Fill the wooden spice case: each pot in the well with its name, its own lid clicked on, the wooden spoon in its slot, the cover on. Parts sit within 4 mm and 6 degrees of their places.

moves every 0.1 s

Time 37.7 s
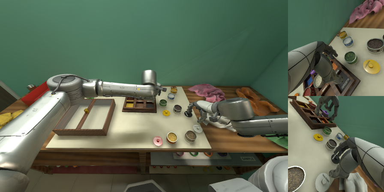C542 R578621338498600507464493593060t512513634i525589636m506588636r489543571e648527265 L524616376500600499458499409070t512492634i526406635m507406635r489457571e428558325

R516510467499493501500 L537510502e540508502
R510512478499495501500e500496486 L525510501e528509500
R505510488499497500500 L514507501e516507499
R501506494 L505503500e507504499
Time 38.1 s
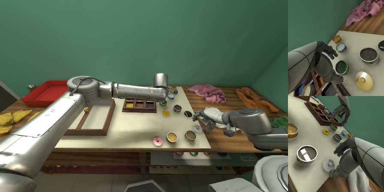C542 R583626328497600506457494590060t512513634i525589636m506588636r489543571e648525256 L536620377499600499459499409070t512492634i526406635m507406635r489457571e441561326

Le503500500
hold
R500499499
L499504499t501496500i500505500m500503500
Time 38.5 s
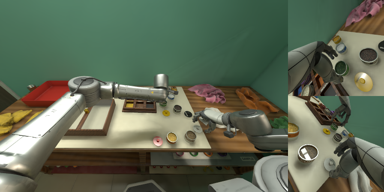C542 R583626327497600505457494590060t512513634i525589636m506588636r489543571e649525256 L537621377499600500459500409070t512492634i526406635m507406635r489457571e441561326

L499514499t501492500i500509500m500507500
L499519499t502490500i500511500m500510500
L498517499t502489500i500506500m500511500
L498510499t501497500i499505500m500505500
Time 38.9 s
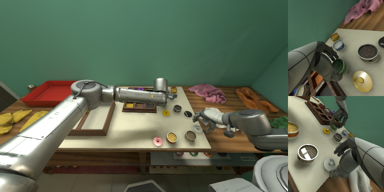C542 R584626327497600505457494590060t512513634i525589636m506588636r489543571e649525256 L537627377499600500459499409050t513483634i526416635m507416635r489457571e442566325

L499506498t500502500i499501500m501500500
Lt500495499i499503500m500502499r500500499
Lt501487498i500505500m500505499r500500497
Lt501483497i500508499m499508498
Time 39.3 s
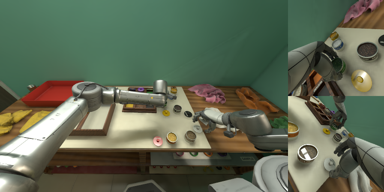C542 R584626327497600505457494590060t512513634i525589636m506588636r489543571e649525256 L537629377499600500459500409049t513483634i525417635m507417635r489457571e442567325

Lt501485498r500500497
L499494500t501483498i499510499m500510498r500500497
L498484500t501483497r500500497
L494473506t501483497r500500497
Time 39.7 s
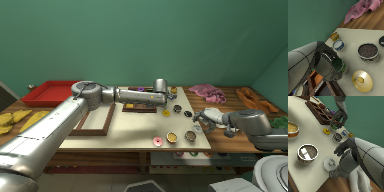C542 R584626327497600505457494590060t512513634i525589636m506588636r489543571e648525256 L537627377499600500459500409047t513482634i526419635m507418635r489457566e441566325

L486466517t501483497r500499497
L478468528t501483497r500499497e492476503
L472474537t501483497r500499497
L469482541t501483497
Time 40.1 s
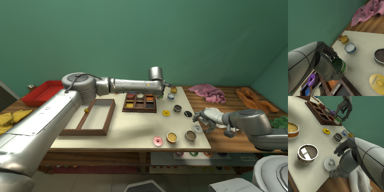C542 R584626327497600505457494590060t512513634i525589636m506588636r489543571e649525256 L529614388499600500459499409047t513482634i526419636m507418635r489456562e437557326

L467486542t501483497r500499498
L470489538501500499500t501483497
L475491533t501483497m500508498r500498499
L480496525t501483497e504496500
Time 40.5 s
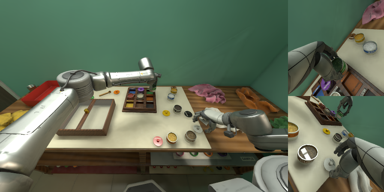C542 R584626327497600505457494590060t512513634i525589636m506588636r489543571e649525255 L518611403500600499459500409047t513482634i526419636m507418635r489455561e436555326

L486499517t501483497e505497500
L491501509t501483497e506502501
Lt501483497
Lt501483497
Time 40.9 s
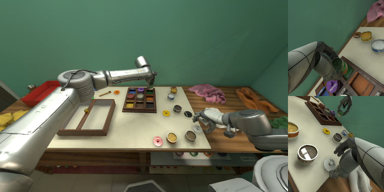C542 R584626327497600505457494590060t512513634i525589636m506588636r489543571e649525256 L513611410500600500459500409047t513482634i526419636m507418635r489453560e436555326

Lt501483497
Lt500483497
L499498499t500483497
Rt500502500i500499500m500498500 L499499499t500483497
Rt501505500i500495500m500494500 L499505499t500483497
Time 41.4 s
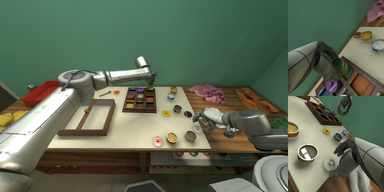C542 R584627327497600505457494590058t512513634i525588636m506587636r489543571e649525256 L513611410500600500459500409047t513482634i526419636m507418635r489453560e436555326

R499500499t501508500i500492500m500491500 L499510499500500499500t500483497
Rt502510500i500490500m500490500 L499513499t500483497
Rt501509500i500495500m500495500 L500514498t500483497
Rt500503500i500495500m500496500 L500514498t500483497
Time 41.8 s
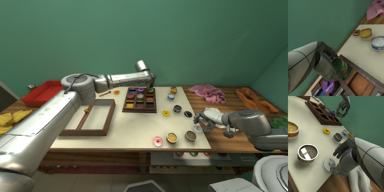C542 R584627327497600505457494590039t514523634i525579636m506578636r489543571e649525256 L513617410501600500459500409047t513482634i526419636m507418635r489453560e437559326

Rt500503500 L499512498t500483497
Ri500497499m500497499 L498512499t500483497
Rt500499500i500499500m501500500 L499513499t500483497
Rt500501500 L499512499t500483497
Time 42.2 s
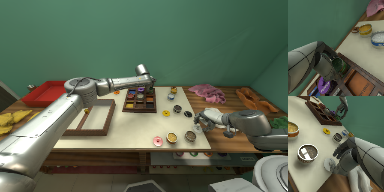C542 R584627327497600505457494590035t514525634i525576635m507575635r489543571e649525256 L513623410501600500459500409047t513482634i526419636m507418635r489453560e438562325

Rm500501500 L500510498t500483497
Rt500501500 L499507498t500483497
L499504498t500483497
L499501499t500483497
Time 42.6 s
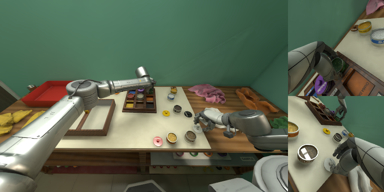C542 R584627327497600505457494590034t514526634i525576636m507576635r489543571e649525256 L513626410501600500459500409047t513482634i526419636m507418635r489453560e438565325

Lt500483497
Lt500483497
Lt500483497
R500501499t500501500i500498500m500499500 L499500498t500487498i499507499m500506499
R500507499t501505500i500494500m500495500 Lt500496500i500502500m500502500
R500514500t501508500i500491500m500492500 L499499499t500501500i500499500m500499500
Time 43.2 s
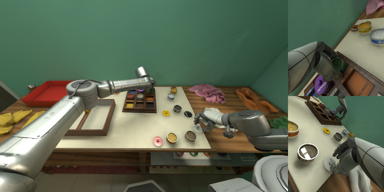C542 R584628327497600505457494590031t515527634i525574636m507574635r489543571e649525257 L513626410501600500459501409047t513482634i526418636m507418635r489453560e438565325

R499514500t502510500i500490500m500490500
R500511499t501509500i500494500 L499497499t500501500i500499500m500499500
R499506499t501503500i500495500m500495500 L498487497i500499500m500499500
R499502499t500503500m500496500 L495475495500499500500t500502500i500497500m500497500e492484501
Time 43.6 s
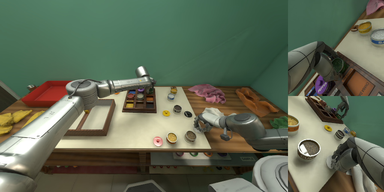C542 R584633327497600505457494590011t516537634i525565636m507564635r489543571e649527261 L513625410501600500459500409051t513484634i526417636m507416635r489453560e437564325

Rt500504499i500496499m500498499 L483472485500498500500t499504500i500494500m500495500r500501503e474481501
Rt501510497i499494498m500496498r500500497 L469474476500497500500t500503500r500503506
Rt501515494i498491496m500494496 L459480469499497500500r500503507
R499499500t501514495m500495497r500500497 L456484467499497500500r500502507
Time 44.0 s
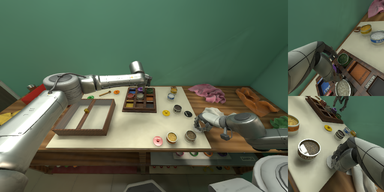C542 R584633328497600505457494590007t517539633i526563636m507562634r489543569e649527261 L502614402501600501462501407059t512487634i526411636m507412635r489456566e421557324

R500490501t501514495i498490497m500494498r500500497 L455486466499496500500i499500500
R501479506t501514495r500500497 L455487465499496500500r500500503e450489483
R503472520501501500500t501514495r500500497 L455487465499496500500
R505471535501502500500t501514496m499495498r500501497 L455486465499496501500r500500501
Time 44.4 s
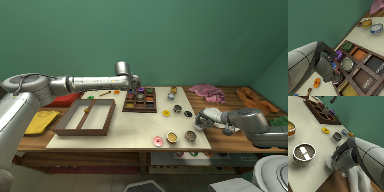C542 R585626332497600505457494590006t517539633i525563636m507561634r489543565e649525258 L484608388501600501468502405059t512487634i525411636m507411635r489457571e399553316

R505476548500503500500t501514495r500501497 L456487466499495501500
R504483554t501515495r500501497 L456487467499496500500
R501488557501502499500t501514495r500501498 L456487467499496500500
R495490556501503499500t501514495 L455487465498496501500e462485468
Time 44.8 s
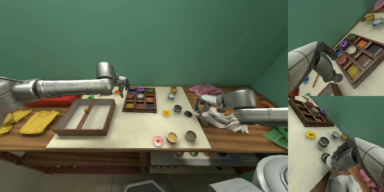C542 R587619350496600505460494591006t517540633i525563636m506561634r489545562e648527268 L469604376501600501473502404059t512487634i525411636m507411635r489457571e380550305

R479492548501504499500t500514495r500502499 L456487465498496501500e463482466
R463493539501505499500t500514495 L456488466499496501500
R454495535501506499500t500514495 L460490469499497500500
R451496533501506499500t500514495 L465493472499497500500
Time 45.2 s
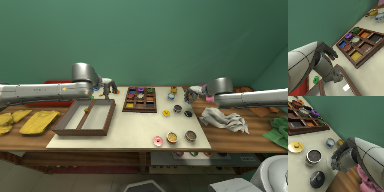C542 R574617371497600505466495594006t517540633i525563636m506561634r489547560e642530288 L449598361500600501479501402059t512487634i525411636m507411635r489457571e366544290

R451496533501506500500t500514495 L473498479
R451496533502505500500t500514495e468508552 L482502486
R451496533501505500500t500514495 L490502493
R451496533501506500500t500514495
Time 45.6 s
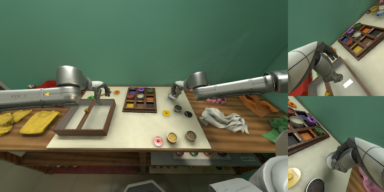C542 R557616383498600505472494596006t517540633i525563636m506561634r489547560e630534309 L441598355500600501481501402059t512487634i525411636m507411635r489457571e360543281

R451496533501506500500t500514495
R452496533501506500500t500514495
R452496532501505500500t500514495
R451496528501505500500t500514495e451505535
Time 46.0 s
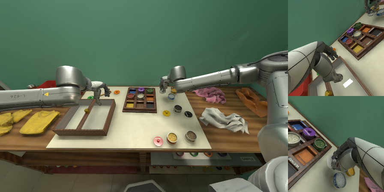C542 R535615399498600505481495598006t517540633i525563636m506561634r489547560e613537325 L441599355500600500481500402059t512487634i525411636m507411635r489457571e360543281

R449496511501505499500t500514495e454503529
R446496493501504499500t499514495e459503523
R446498481501503500500t499514495e462504519
R448498478501503500500t499514495e462505517
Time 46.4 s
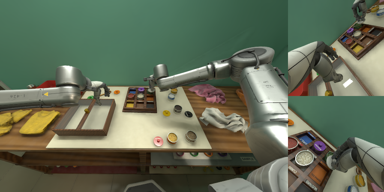C542 R513614399499600505487495599006t517540633i525563636m506561634r489547560e596538335 L441598354500600500480500402059t512487634i525411636m507411635r489457571e360543280

R455500480501502500500t499514495e465504514
R462502483501501500500t499514495 L501499499
R472503487500501500500t499514495
R481503491t499511497i499492497m500497499
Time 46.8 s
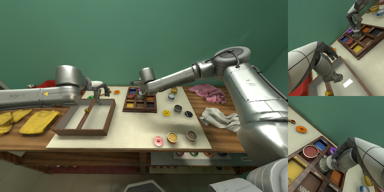C542 R497614392500600506490494599006t517540633i525563636m506561634r489547560e583539340 L441598354500600500480500402059t512487634i525411636m507411635r489457571e361542281

R491502495t498509497i499493497m500498499
Rt498509497
Rt498509497
Rt498509497
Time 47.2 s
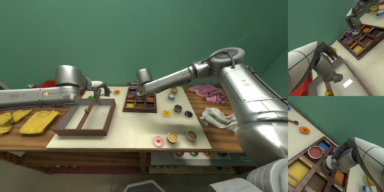C542 R494615391499600506490494599007t517539634i526562635m506561634r489547560e581540341 L441598354500600500480500402059t512487634i525411636m507411635r489457571e361542281

Rt498509497
Rt498509497i499494498
R502499499t498510497
Rt498510497
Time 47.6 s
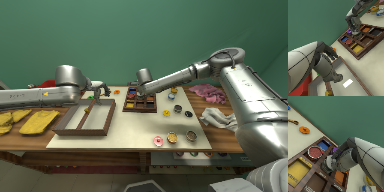C542 R494615391499600506490494599007t517539634i526562635m506561634r489547560e581540341 L441598354500600500480500402059t512487634i525411636m507411635r489457571e361542281

R502499500t498510497i498493498
Rt498510497
R501499499t498510497m500497499
Rt498510497
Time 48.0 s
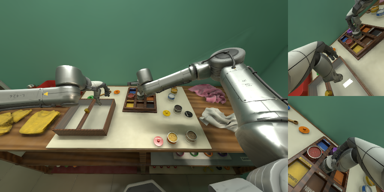C542 R495615391499600506490494599007t517539634i526563636m506561634r489547560e581540341 L441598354500600500480500402059t512487634i525411636m507411635r489457571e361542281

R501501499t498510497
R501504499t498510497
R501507499t498510497
R501509499t498510497
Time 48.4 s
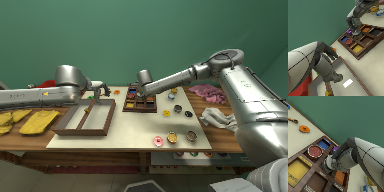C542 R495617391499600506490494599007t517539634i526563636m506561635r489547560e581541341 L441598354500600500480500402059t512487634i525411636m507411635r489457571e361542281

R501509499t498510497
R501507499t498509497
R501506499t497509497m500498499
R501508499t497510497
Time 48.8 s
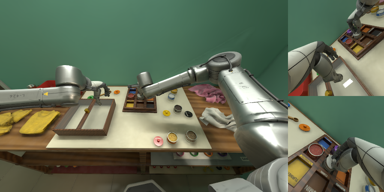C542 R495620392499600506490494599006t517539634i526563636m506561634r489547560e581544341 L441598355500600500480500402059t512487634i525411636m507411635r489457571e360543281

R501512499t498511496i499492497m500497498
R501515500t498514495i498490496m500496498e497508501
R501516500t501515495i498490497m500494498e496507501 Le500499501
R501516500499501500500t501515495
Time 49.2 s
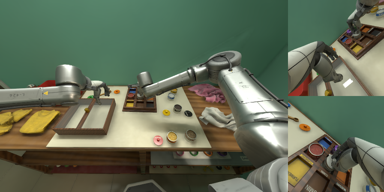C542 R494620393499600506490494599006t517540633i526563636m506561634r489547560e581544343 L441598355500600500480500402059t512487634i525411636m507411635r489457571e360543282

Rt501514496
Rt501515495
Rt501515495m500494497
R501511499t501508498i499495499m500497499 Lt499503500i500497500m500496500
R501503499t500501500i500501500m500500501 Lt499506500i500494500m500494500
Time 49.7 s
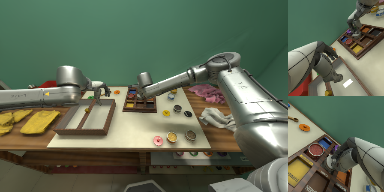C542 R494620393498600505490494599006t517540633i526562636m507561634r489547560e580544342 L441599355500600500480500402061t512488634i525411636m507410635r489457571e360543282

R501500499t500499500m500501500 Lt499505500
R501499499i500501500
R503494498t500499500i500501500m500502500 L507499496
R506485498t500499500i500502500m500502500 L518501492500503500500
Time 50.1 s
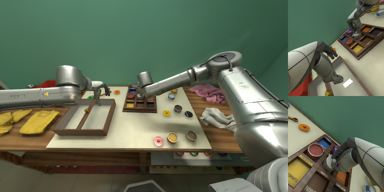C542 R495620392499600505490495599009t517538633i527564636m506562635r489547560e581543341 L442599354500600500480500402070t512492634i525405636m507406635r489457571e361542281

R517478499500499500500t499495500i500505500m500506500 L531503488500506500500
R534477499t498491500i499509499m500509500r500498505e528480489 L543505485500509500500
R547481500499499500500t498488500i499511499m500512500r500497507 L550507483500511501500
R553483500498499500500t498487501i499511500m500512501r500497507 L553508483500512500500
